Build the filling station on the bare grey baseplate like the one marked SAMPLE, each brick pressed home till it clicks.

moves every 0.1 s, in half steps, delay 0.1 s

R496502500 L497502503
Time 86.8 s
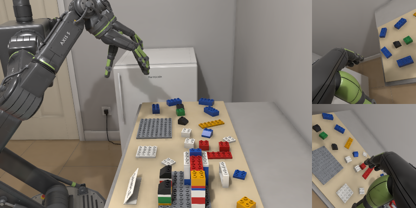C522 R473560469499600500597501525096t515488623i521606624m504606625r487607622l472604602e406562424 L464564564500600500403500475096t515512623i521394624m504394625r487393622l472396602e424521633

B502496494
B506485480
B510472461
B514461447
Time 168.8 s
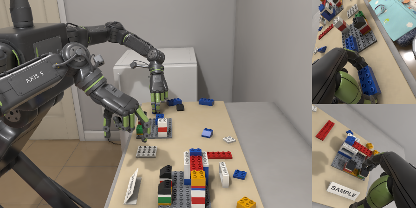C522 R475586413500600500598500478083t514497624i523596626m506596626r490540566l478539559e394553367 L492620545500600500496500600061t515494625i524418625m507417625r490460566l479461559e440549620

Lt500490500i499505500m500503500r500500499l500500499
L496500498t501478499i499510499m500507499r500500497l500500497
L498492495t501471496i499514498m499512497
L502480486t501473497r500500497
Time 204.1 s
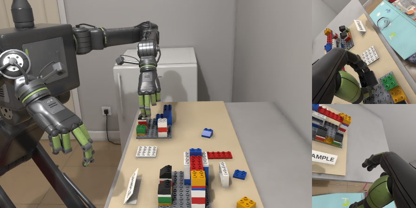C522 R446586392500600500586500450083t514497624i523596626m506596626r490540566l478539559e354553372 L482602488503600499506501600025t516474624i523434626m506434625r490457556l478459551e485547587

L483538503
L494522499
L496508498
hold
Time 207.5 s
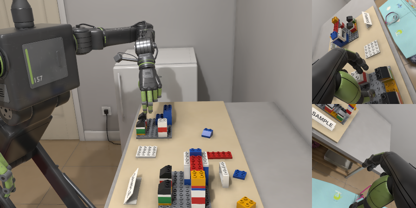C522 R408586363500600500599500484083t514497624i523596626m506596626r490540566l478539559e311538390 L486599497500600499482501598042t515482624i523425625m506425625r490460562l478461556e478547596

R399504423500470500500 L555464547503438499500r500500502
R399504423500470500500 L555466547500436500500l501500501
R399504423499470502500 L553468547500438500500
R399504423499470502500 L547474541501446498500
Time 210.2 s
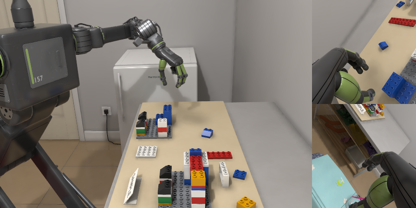C522 R362589324500600500593500536083t514497624i523596626m506596626r490540566l478539559e322543382 L509586519500600500412500548041t515482624i523425625m506425625r490460566l478461559e469544605

B500500541
B500499549
B499499556
B499500562
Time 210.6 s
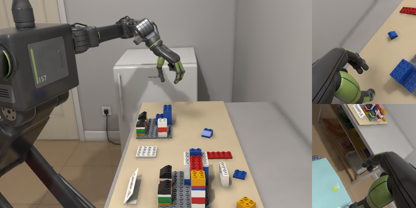C522 R383589322500600500589500547083t514497624i523596626m506596626r490540566l478539559e335542377 L507586532500600501407500538041t515482624i523425625m506425625r490460566l478461559e456544615

B500500567
R497498505 B501500571
B501500575
B501500578
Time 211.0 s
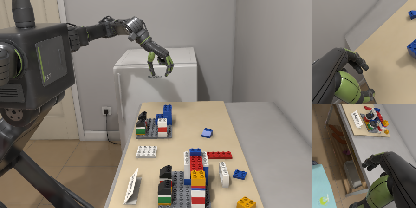C522 R418589326500600500577500563083t514497624i523596626m506596626r490540566l478539559e360542370 L497586557500600500402500518041t515482624i523425625m506425625r490460566l478461559e431544628

B501500581
B501500582
B501500583
B501500582
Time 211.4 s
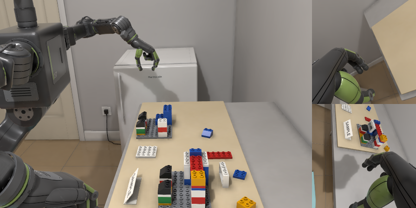C522 R460589340500600500560500580083t514497624i523596626m506596626r490540566l478539559e393542369 L481586583500600501400500494041t515482624i523425625m506425625r490460566l478461559e400544637

B501500582
B500500579
B500500576
B500500571
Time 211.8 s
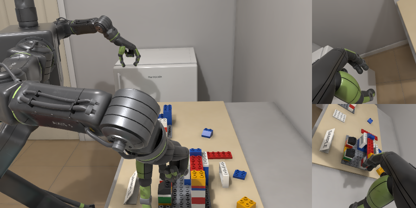C522 R498589364500600501538499592083t514497624i523596626m506596626r490540566l478539559e426542376 L459586605500600501405500470041t515482624i523425625m506425625r490460566l478461559e367544637

B500500567
B500500562
B501500556
B501500549
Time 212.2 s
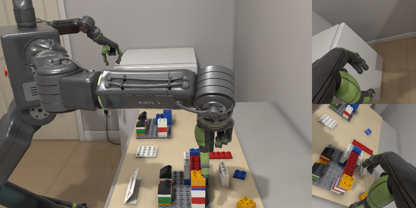C522 R524589391500600500519500598083t514497624i523596626m506596626r490540566l478539559e450542388 L437586619500600500413500451041t515482624i523425625m506425625r490460566l478461559e339545631

B500500541
B500500533
B500500525
B500500517
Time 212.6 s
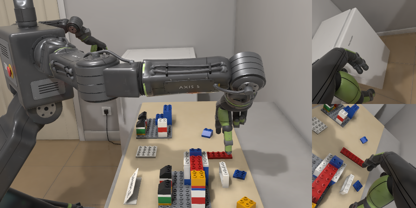C522 R537589410500600500506500600083t514497624i523596626m506596626r490540566l478539559e465542398 L421586625500600500420500441041t515482624i523425625m506425625r490460566l478461559e323545625

B500500508
hold
hold
hold
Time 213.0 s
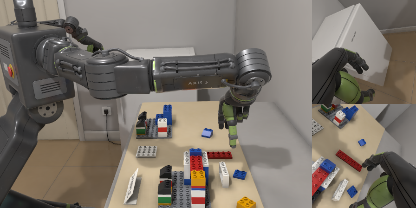C522 R540589415500600500503500600083t514497624i523596626m506596626r490540566l478539559e468542401 L418586626500600500422500438041t515482624i523425625m506425625r490460566l478461559e320545623

hold
R494518504
R491540505
R489562506
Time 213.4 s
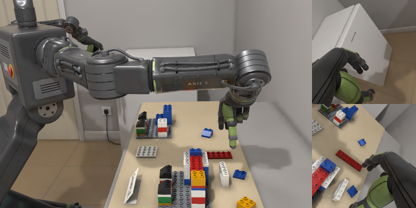C522 R540591415500600500503500600083t514497624i523596626m506596626r490540566l478539559e468542400 L418586626500600501421500438041t515482624i523425625m506425625r490460566l478461559e320544623

R489572506500502500500
R489562504
R491542505
R494520504
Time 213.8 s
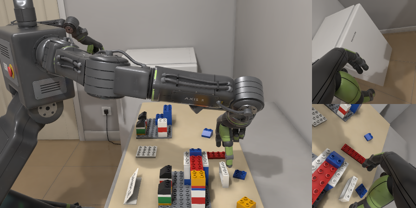C522 R539604416500600500504500600083t514497624i523596626m506596626r490540566l478539559e467542400 L418586626500600501421500438041t515482624i523425625m506425625r490460566l478461559e320545623

hold
hold
R496498500
R496502500t501504500i500496500m500496500
R494522499500502500500
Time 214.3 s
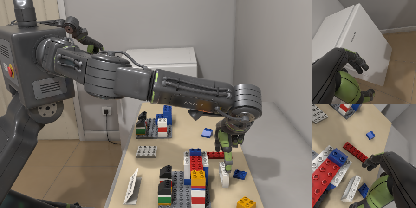C522 R538607416500600500504500600083t514497624i523596626m506596626r490540566l478539559e468542400 L418586626500600500421500438041t515482624i523425625m506425625r490460566l478461559e320544623

R492540498500504500500t500504500m500496500
R494544499t500504500i500497500m500495500
R496534500t500504500i500496500
R495518502t500504500m500495500
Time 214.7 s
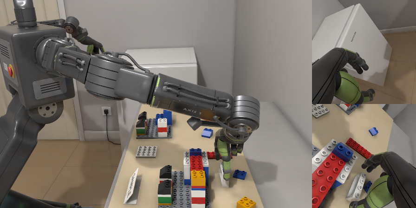C522 R538614415500600500506500600074t515502625i523592626m506591626r490540566l478539559e469543401 L418586626500600501421500438041t515482624i523425625m506425625r490460566l478461559e320545623

R495504502t500504500i500496500m500495500
Rt500504500i500497500m500495500
Rt500504500i500496500m500495500
Rt500504500i500496500m500495500
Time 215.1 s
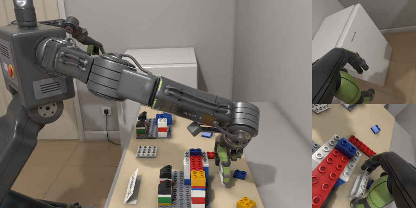C522 R538617415500600500506500600064t515507625i523587626m506585626r490540566l478539559e470544401 L418586626500600500421500438041t515482624i523425625m506425625r490460566l478461559e320544623

Rt500499500i500496500m500500499
Ri500496500
Ri500496500
Ri501500500
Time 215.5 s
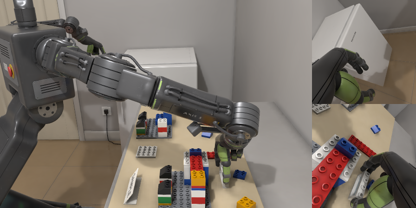C522 R538617415500600500506500600062t515506624i523583626m506584625r490540566l478539559e470544401 L418586626500600501421500438041t515482624i523425625m506425625r490460566l478461559e320545623

Rt500511500i500497500m500496500r500500499
R495496502t501521498i499493499m500491499r500500497l501501498
R491494505t501528497i499487499m500487498
R490494507i499487498r500500497l501501497
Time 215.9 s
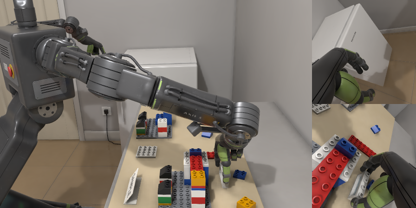C522 R538617415500600500506500600058t515509625i524582626m506583625r490541565l478539559e469544401 L418586626500600501421500438041t515482624i523425625m506425625r490460566l478461559e320545623

Rt501526496i499487498m500482496r500500497
Rt500525495m500477495l501500498
Rt500525495i499496500m501476495r500500497l500500498
Ri499498500l500500498
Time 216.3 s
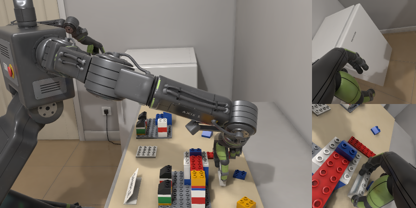C522 R537616416500600500506500600049t516513625i524571624m505585625r490541561l479540556e469543401 L418586626500600501421500438041t515482624i523425625m506425625r490460566l478461559e320544623

Rt500514498i500499500m501487498r500500499l500500499
Rt500501500i500500499m499499500r500500501l500500501
Rt500498500i500502500m499502500
Rt500497500i500504500m500504500
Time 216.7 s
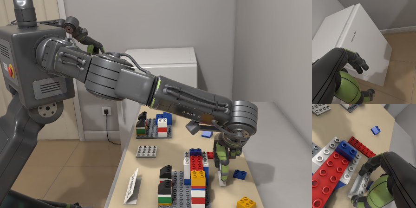C522 R537616416500600500506500600051t516512624i524571624m505586626r490540560l478540554e469543401 L418586626500600501421500438041t515482624i523425625m506425625r490460566l478461559e320544623

Rt500492500i500515501m501509500r500500502l501500501
Rt499489500i500520501m501512500l501499502
Rt499492500m501506500r500500502l501499503
Rm501498500r500500502
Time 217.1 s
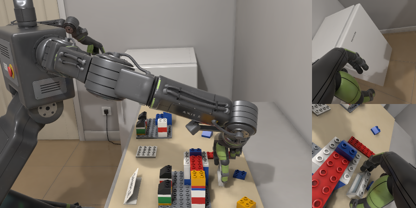C522 R537616416500600500506500600074t516503625i524587626m505597626r490540562l479540556e469543401 L418586626500600501421500438041t515482624i523425625m506425625r490460566l478461559e320544623

Rr500500502l500500502
Rr500500502l500500502
R497490501r500500502
R497472501m500499499
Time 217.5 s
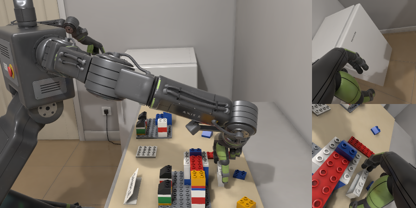C522 R537616416500600500506500600076t515501625i524592625m506593626r490540565l479539559e469543401 L418586626500600501421500438041t515482624i523425625m506425625r490460566l478461559e320544623

R497458501500498500500
R497452503
R497452503498498499500
R497454503
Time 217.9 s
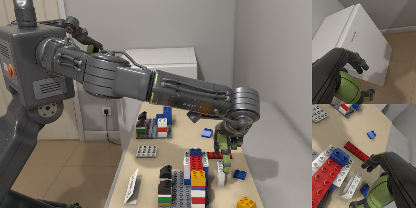C522 R538608416500600500505500600076t515501625i524592625m506592625r490540566l479539560e467542400 L418586626500600501421500438041t515482624i523425625m506425625r490460566l478461559e320545623

R497464503
R497480501
hold
hold
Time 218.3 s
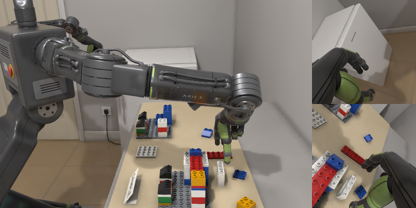C522 R538602416500600500504500600076t515501625i524592625m506592625r490540566l479539560e466541399 L418586626500600501421500438041t515482624i523425625m506425625r490460566l478461559e320544623

hold
R489514504500508500500t500496500i500504500m500504500
R484526506500516500500
R484530506501514498500
R489528506501510498500
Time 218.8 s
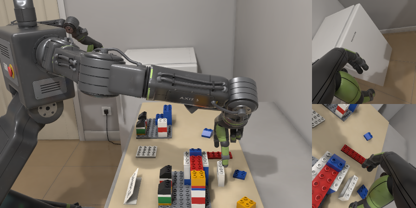C522 R537605417500600499510501600081t515498625i524595625m506595625r490540566l479539560e464540398 L418586626500600500421500438041t515482624i523425625m506425625r490460566l478461559e320545623

R492518503
hold
hold
hold
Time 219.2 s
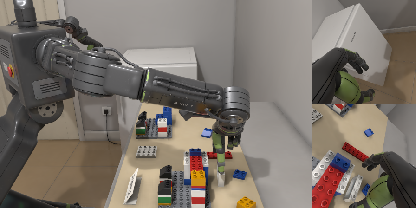C522 R536609417501600500514500599083t515497624i524596625m506596625r490540566l479539560e463540397 L418586626500600501421500438041t515482624i523425625m506425625r490460566l478461559e320545623

R497518501t500505500i500495500m500494500
R498538499
R497538501i500495500
R496524500t500504500i500495500m500495500
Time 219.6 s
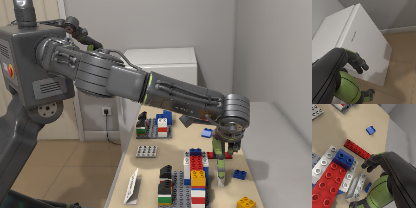C522 R536614417501600500514500599074t515501625i524591625m506591625r490540566l479539560e464541398 L418586626500600500421500438041t515482624i523425625m506425625r490460566l478461559e320545623

R495512502500500500500t500504500i500495500m500495500
Rt500504500i500495500m500495500
Rt500504500i500495500m500495500
Rt500504500i500495500m500495500
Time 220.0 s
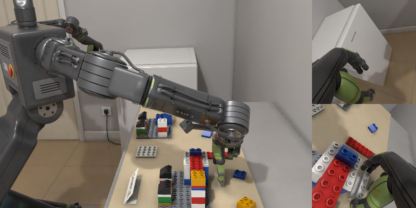C522 R536617417500600500514500599065t515506625i524586625m506585625r490540566l479539560e465541399 L418586626500600500421500438041t515482624i523425625m506425625r490460566l478461559e320545623

Rt500504500i500495500m500495500
Rt500499500i500495500m500501500
Ri500495500m500501500
Rt500506500i500498500m500497500
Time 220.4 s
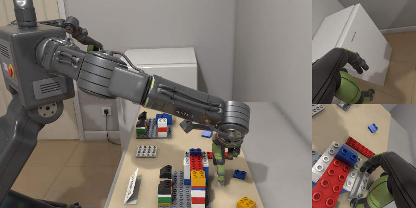C522 R536617417500600500514500599061t516506625i524580625m506583625r490540566l479539560e465541399 L418586626500600501421500438041t515482624i523425625m506425625r490460566l478461559e320544623

R496496500t500516499i499495499m500492499r500500498l500500498
R496484500t501526497i499491499m500487498r500500497
R497468503t501526496i499490498m500485497l501500497
R494446508t500526496i499490499m500481496r500500497l501501497
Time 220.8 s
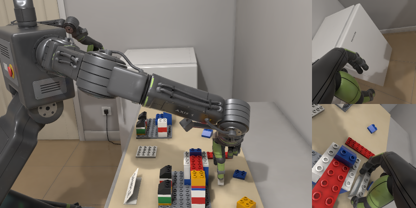C522 R536615417500600500514500599052t516512624i523573625m506584626r490540564l479539558e465541399 L418586626500600501421500438041t515482624i523425625m506425625r490460566l478461559e320545623

R488432516t500526495m500477495r500500497
R474424541500498500500i500497500l500500498
R463426571r500500497l500500498
R454440591500498500500e478494490
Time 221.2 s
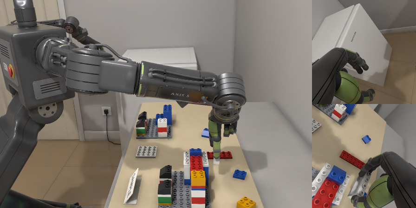C522 R533601423500600500513500599048t517513624i523568624m506585626r490540561l479540555e460538396 L418586626500600501421500438041t515482624i523425625m506425625r490460566l478461559e320544623

R450456600500496500500t499525495r500501497l500501498
R450470605
R447480606502496501500
R446486607502496501500r499501498l500501498
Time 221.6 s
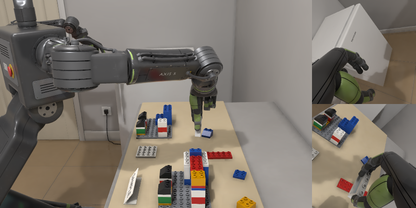C522 R523592445500600500511500599048t517513624i523568624m506585626r490541558l479541553e454535393 L418586626500600501421500438041t515482624i523425625m506425625r490460566l478461559e320544623

R446490607
R447494606500496500500
R446496607t498525495r500502499
R446500607503496499500
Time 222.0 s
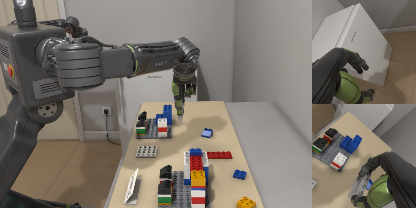C522 R513590468500600499508501600048t517513624i523568624m506585626r490542556l478541551e456535394 L418586626500600501421500438041t515482624i523425625m506425625r490460566l478461559e320544623

R446504607
R449508606502498501500
R449514606502496501500
R450522605
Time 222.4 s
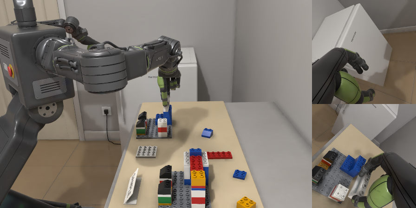C522 R502592492500600500506500600048t516513624i523568624m506585626r490543556l478541551e466539400 L418586626500600501421500438041t515482624i523425625m506425625r490460566l478461559e320544623

R450532598502498501500
R460544578502498501500
R471554553
R484550526
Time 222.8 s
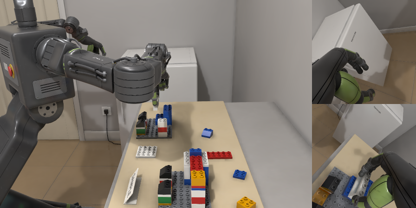C522 R494600511500600500503500600048t516513624i523568624m506585626r490543556l478541551e481549411 L418586626500600500421500438041t515482624i523425625m506425625r490460566l478461559e320544623

R491538509
R496520500
hold
hold
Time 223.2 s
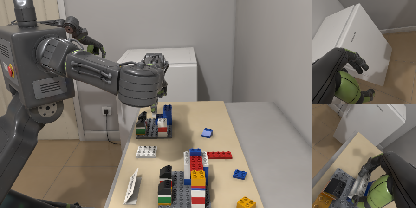C522 R492607512500600501503499600048t516513624i523567624m506585626r490543556l478541551e483553414 L418586626500600501421500438041t515482624i523425625m506425625r490460566l478461559e320544623

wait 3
R497500501
hold
R497500501
hold
hold
R504506502502496496500
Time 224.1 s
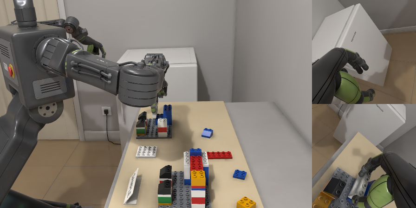C522 R493607512500600501503499600048t516513624i523567624m506585626r490543556l478541551e483553414 L418586626500600500421500438041t515482624i523425625m506425625r490460566l478461559e320544623

R511512501503492493500i500501500m500476494
R506514501503494495500
R499510502
hold
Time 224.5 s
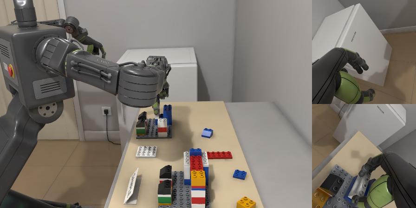C522 R495609512503600502500498600048t516513624i523568624m506585626r490543556l478541551e483553414 L418586626500600500421500438041t515482624i523425625m506425625r490460566l478461559e320544623

R496502500
hold
hold
R498502499
hold
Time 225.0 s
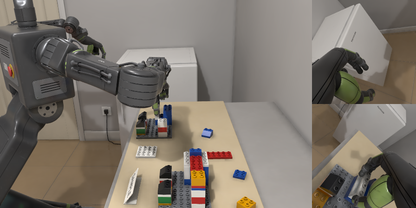C522 R495610513503600502500498600048t516513624i523568624m506585626r490543556l478541551e483553414 L418586626500600500421500438041t515482624i523425625m506425625r490460566l478461559e320544623

R496502498i500499500m500477494
hold
hold
R496508500
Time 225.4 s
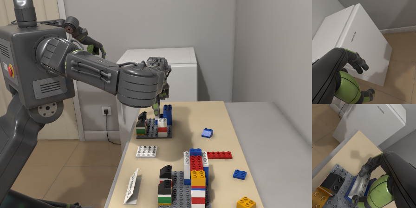C522 R495610512503600502500498600048t516514624i524568624m506586626r490543556l478541551e482553414 L418586626500600500421500438041t515482624i523425625m506425625r490460566l478461559e320544623

R496514500
R497518501498498499500
R497520501
R497518501
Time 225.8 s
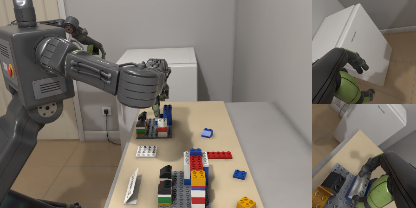C522 R495611513504600502499498600048t516513624i523568624m506585625r490543556l478541551e483554414 L417586626500600501421500438041t515482624i523425625m506425625r490460566l478461559e320544623

hold
Rt501526496i499496499m500480497
hold
R496514498499500502500t501520497i499498499m500485498
R496508498t500507500i500501500m500495500
R496502498t500499500i501503501m500501500
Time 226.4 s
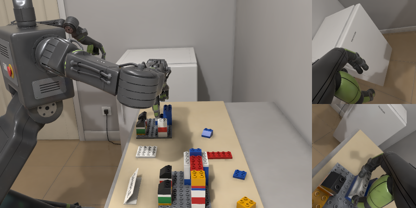C522 R495612513504600502499498600047t516513624i523566624m506585625r490543556l478541551e483554414 L417586626500600501421500438041t515482624i523425625m506425625r490460566l478461559e320544623

R496500500t500496500i501504501m500502500
R496496500t500495500i500506501m500504500
R496486500t499488500i500524500m500511500r500498504l500500503
R496476500t499491500i500521500m500512500l500499503
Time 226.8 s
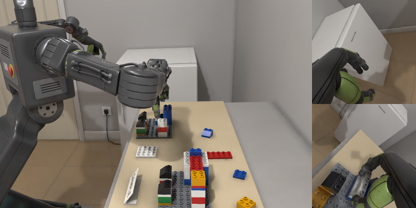C522 R495611512503600502499498600054t516510624i524570625m506588625r490543556l478541551e483554414 L418586626500600500421500438041t515482624i523425625m506425625r490460566l478461559e320544623

R497470501t499495500i500515500m500505500r500498507l501498506
R497472501m500496500r500500504l500499504
R496484500m500493500r500500503l500500503
Rr500500502l500500502
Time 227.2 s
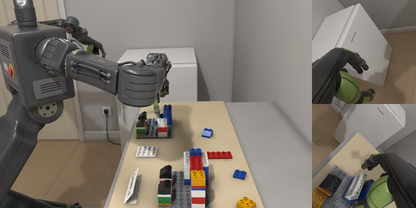C522 R495606512503600502499498600077t515502624i524591625m506596625r490541562l478540556e482552413 L418586626500600501421500438041t515482624i523425625m506425625r490460566l478461559e320544623

Rr500500502
R497498501m500499500r500500502
R500496500t500507500i500494500m500494500r500499502l501499502
R507486494498494499500t500503500i500498500m500499500
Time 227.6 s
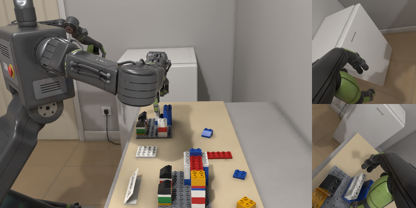C522 R495605512503600502499498600074t515502624i524590625m506591625r490541565l478540558e482552413 L418586626500600501421500438041t515482624i523425625m506425625r490460566l478461559e320544623

R520478485498484499500t500512500i500494500m500495500r500499500l501500500
R545484470498468499500t500505500i500495500m500495500r500500501l501500500
R567494456497452501500t500505500m500495500l500501500
R583502444499440502500t500502500i500495500m500495500l500500501e521510525
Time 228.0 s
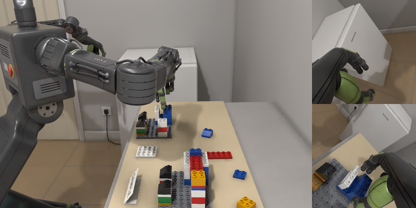C522 R502602507503600501482499598058t515511624i524584625m506585625r490540566l479539559e482551413 L418586626500600500421500438041t515482624i523425625m506425625r490460566l478461559e320544623

R594508435499432502500i500499500m500499500
R599514433498430499500t500512499i500494500m500494499r500500498l500500498
R598522435498430499500t500501500i500499500m500499500r500500499l500500499
R589526440496436498500t500509499i500495499m500495499r500500498l500500499
